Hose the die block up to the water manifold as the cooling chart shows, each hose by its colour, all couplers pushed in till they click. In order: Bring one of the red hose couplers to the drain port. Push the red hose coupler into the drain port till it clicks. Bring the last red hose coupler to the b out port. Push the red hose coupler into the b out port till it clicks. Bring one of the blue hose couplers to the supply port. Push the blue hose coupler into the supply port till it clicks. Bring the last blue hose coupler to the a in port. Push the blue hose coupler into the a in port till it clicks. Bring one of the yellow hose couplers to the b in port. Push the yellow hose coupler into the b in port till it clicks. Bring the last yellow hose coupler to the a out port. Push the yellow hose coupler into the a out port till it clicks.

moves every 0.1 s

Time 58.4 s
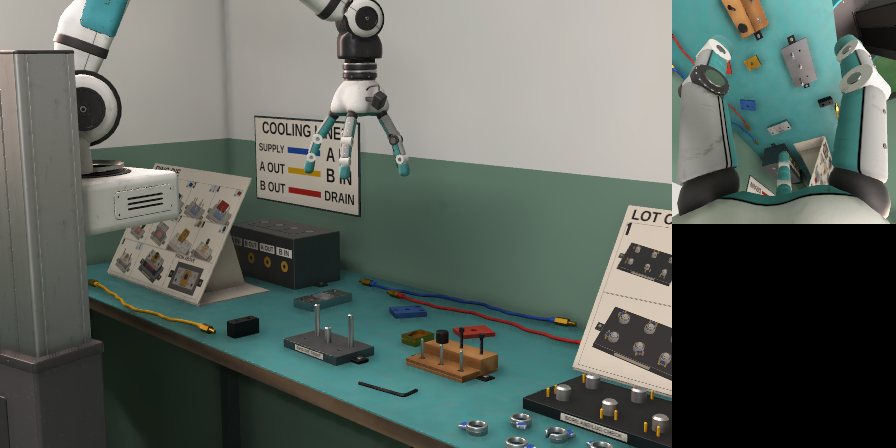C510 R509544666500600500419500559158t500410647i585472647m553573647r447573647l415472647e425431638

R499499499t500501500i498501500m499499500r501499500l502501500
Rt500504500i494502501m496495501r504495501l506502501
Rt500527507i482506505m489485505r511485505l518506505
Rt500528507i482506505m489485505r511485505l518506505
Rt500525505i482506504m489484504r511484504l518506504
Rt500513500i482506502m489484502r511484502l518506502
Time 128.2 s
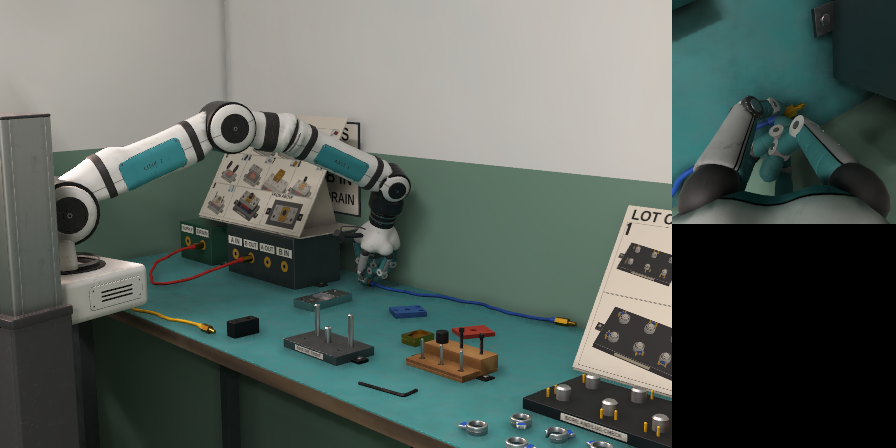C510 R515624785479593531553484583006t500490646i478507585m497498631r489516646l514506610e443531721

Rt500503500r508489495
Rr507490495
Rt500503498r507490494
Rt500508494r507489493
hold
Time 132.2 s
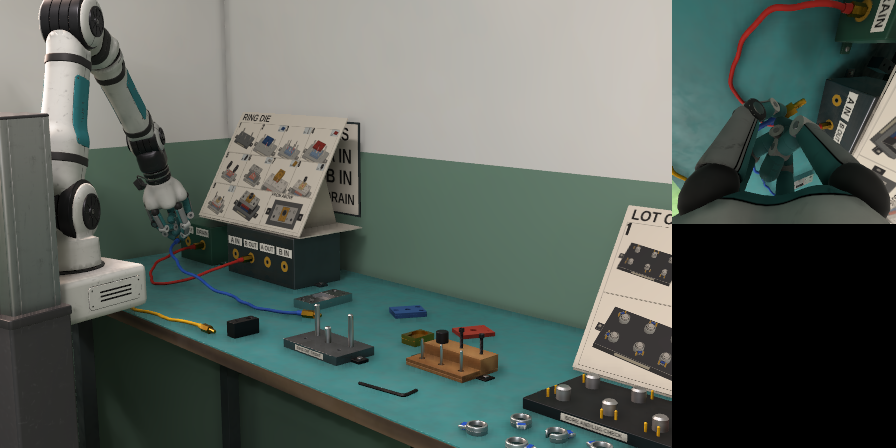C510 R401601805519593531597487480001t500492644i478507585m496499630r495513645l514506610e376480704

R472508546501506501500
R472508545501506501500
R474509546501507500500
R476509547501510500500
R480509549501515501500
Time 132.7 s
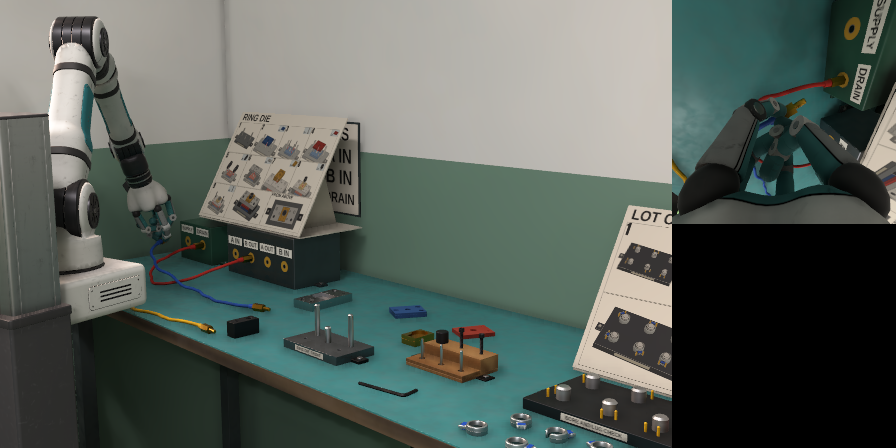C510 R387606830523593528593487465002t500491644i478507585m496499630r495513645l514506610e372489726

R485510550501519501500
R492512551501520501500
R500512548501519501500
R509510537501512500500
R514507523501505500500
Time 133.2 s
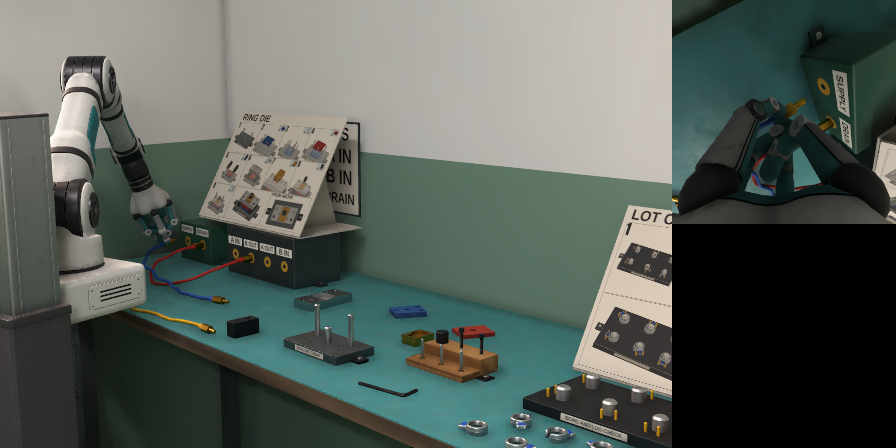C510 R386613855530593520578488439002t500491644i478507585m496499630r495513645l514506610e369508749

R511502510501502500500
hold
R500498499
hold
R500499499501500500500
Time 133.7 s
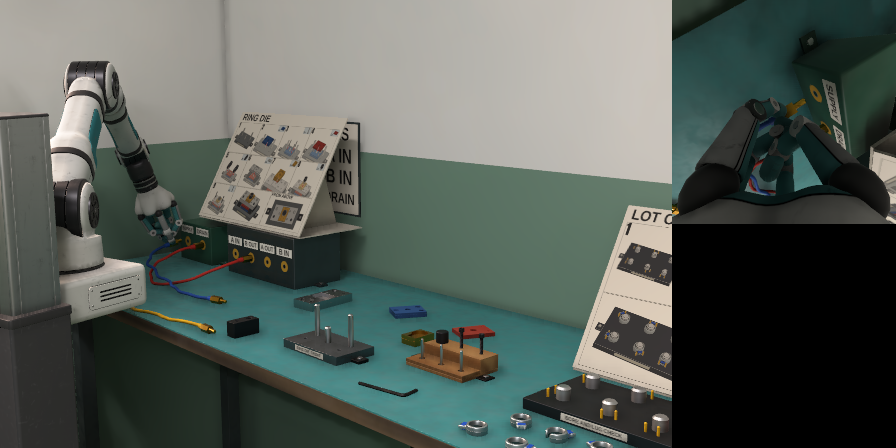C510 R388614856530593520577489438002t500492644i478507585m496499630r495513645l514506610e370510752

R503500501
R506500502
R507501502
R507501502
R505500502
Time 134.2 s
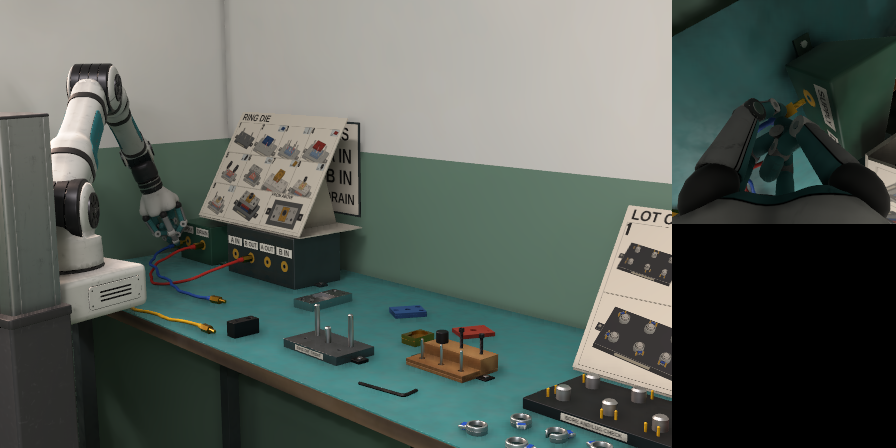C510 R391615858530593520577489438001t500492644i478507585m496499630r495513645l514506610e372512753

R504499502
R504498502
R504498502
hold
hold
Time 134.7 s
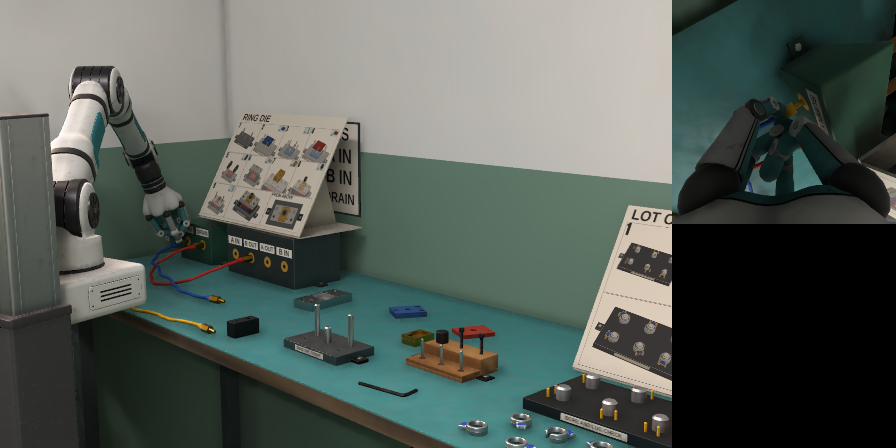C510 R392615859530593520577489438002t500491644i478507585m496499630r494513645l514506610e372513754

hold
R500498500502500498500
R500497500504500496500
R500496500504500495500
R501496500504500496500
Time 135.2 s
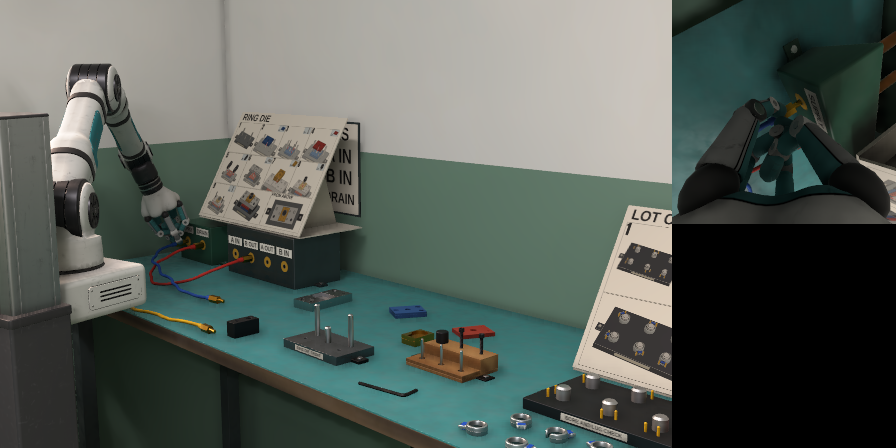C510 R392614860535591524577487437002t500491645i478507585m496499630r494512645l514506610e371512753

R502497501
R504498502
R506499503
R506499503
R505499502
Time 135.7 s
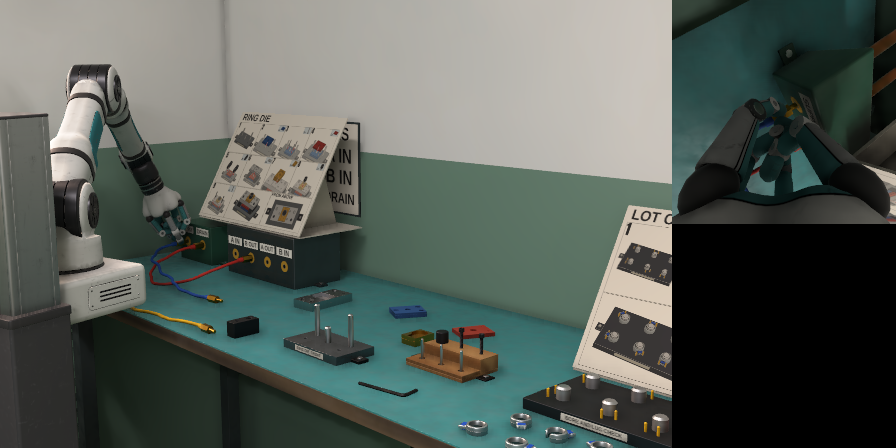C510 R393614861535590526577488437002t500491645i478507585m496499631r491511645l514506610e371512753

hold
hold
hold
R503497500
hold
R504497501
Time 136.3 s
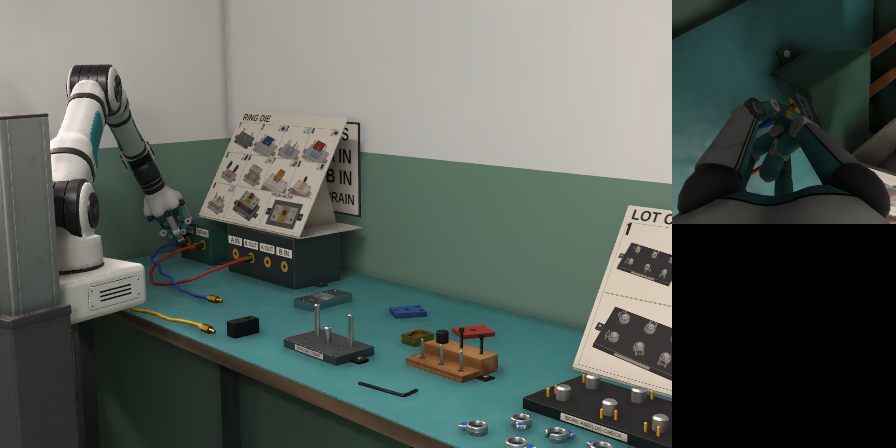C510 R394613861535590526577488437002t500491645i478507585m496499631r491511645l514506610e372512753

R505498502
R505498501
hold
hold
hold
Rt500493499m500499500r497504499
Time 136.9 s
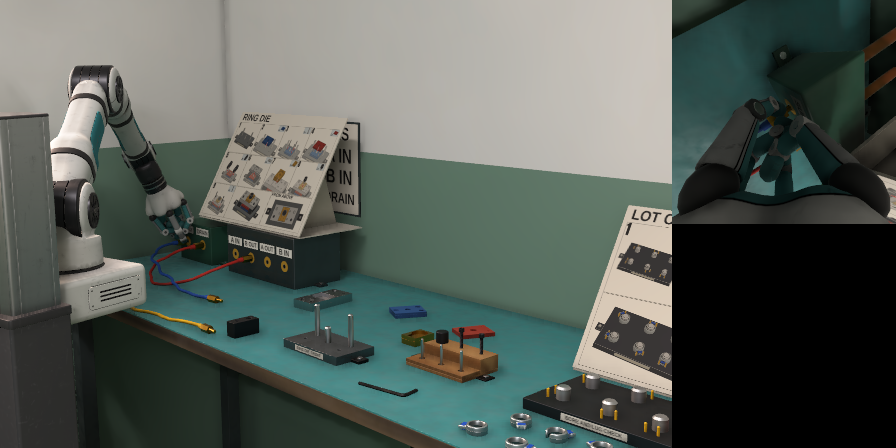C510 R395613862535590526577488437002t500491645i478507585m496498631r492512645l514506610e372513753

Rt500486503m500499500r495506500
Rt500486503m500501500r495506500
Rt500487502m500500499r495507501
Rt500492500r496506501
Rt500498499r498503501
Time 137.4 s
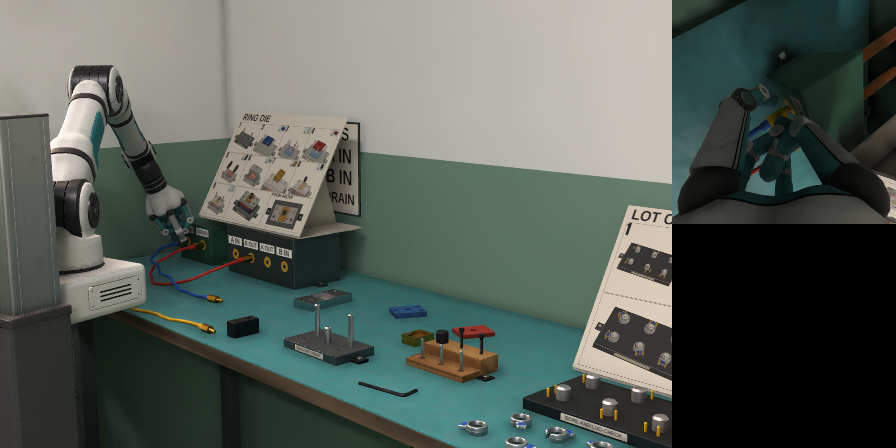C510 R395613862536590526577488437020t500473647i478507585m496499631r486519645l514506610e372513753

Rt500503498
Rt500505497
hold
Rt500503497
Rt500503498
Rt500502498
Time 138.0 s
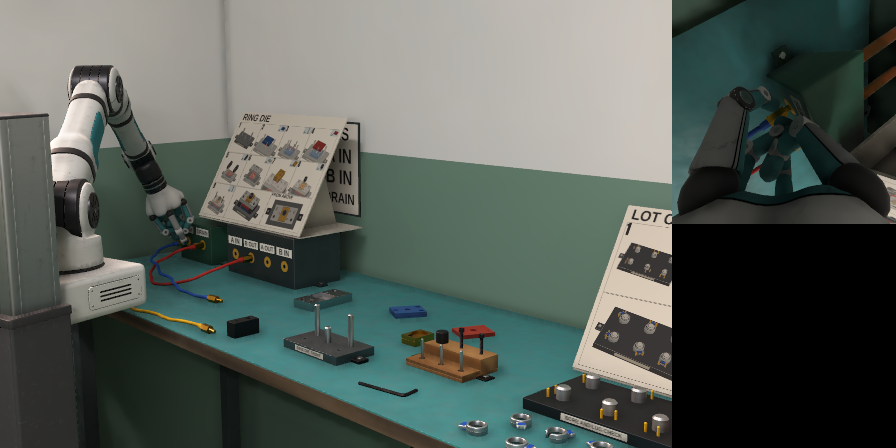C510 R395613862536590526577488437017t500479643i478507585m496499631r485520645l514506610e372513753

R500500498500499500500
R496502495499496500500
R492503491498494501500
R489503489498493502500t500501499r500500501
R490504489498493502500t500502498
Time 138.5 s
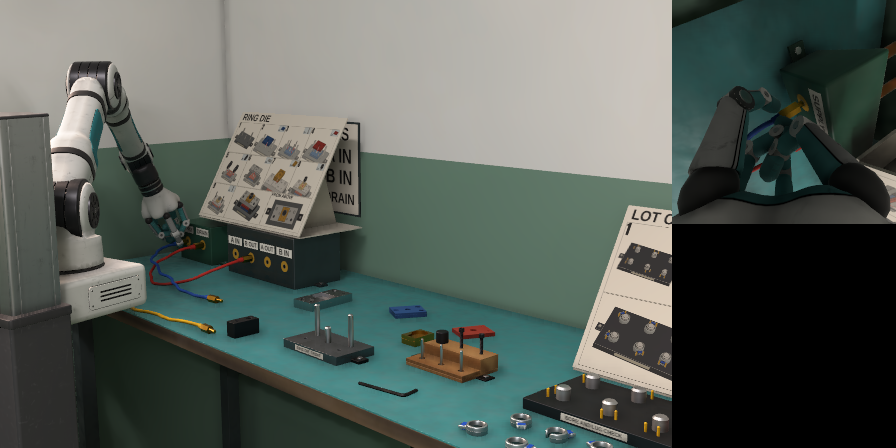C510 R392615859532591526582487444016t500480641i478507585m497499631r485521646l514506610e372510752

R494502493t500503498r500499501
hold
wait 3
Rt500500501
R501499498t500499501
Rt500499501
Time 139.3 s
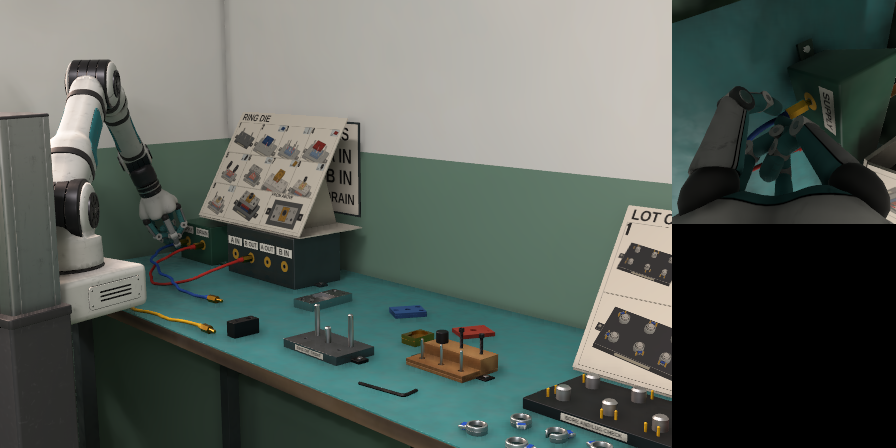C510 R391616858531591526583487446014t500483640i478507585m497499631r485520646l514506610e371510751

R501499498t500499501
R501499498500499500500t500499502
Rt500498502
R500498499t500498502
Rt500498502
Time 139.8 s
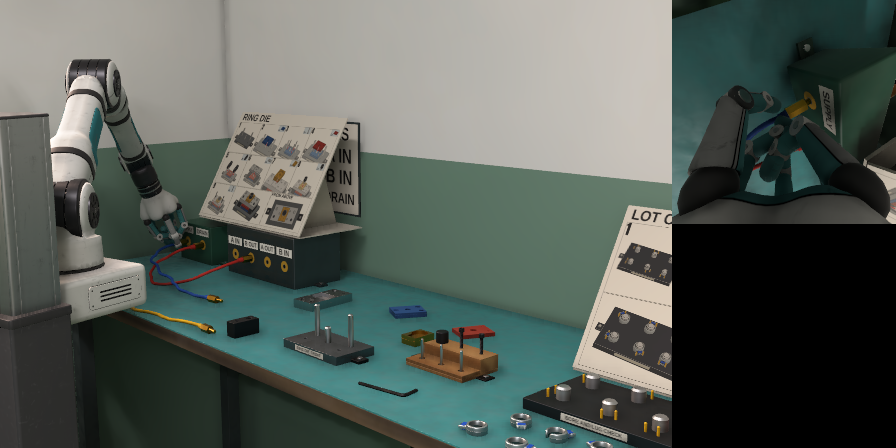C510 R391616857531591526584487447016t500481643i478507585m497499631r485520646l514506610e372509751

Rt500498502
Rt500498502
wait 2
Rt500508500r505494500
Rt500515498r507491498
Rt500524486r510487492
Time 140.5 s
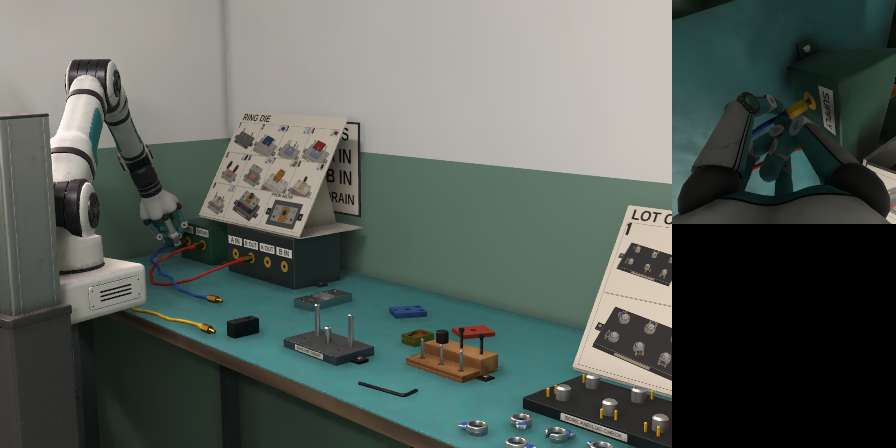C510 R391616858531591526584487447006t500488644i478507585m497499631r490514646l514506610e372509751

Rt500527477r510487491
Rt500525480m500499500r509487490
Rt500524483r508487490
Rt500522484r508486490
hold
Rr508483489
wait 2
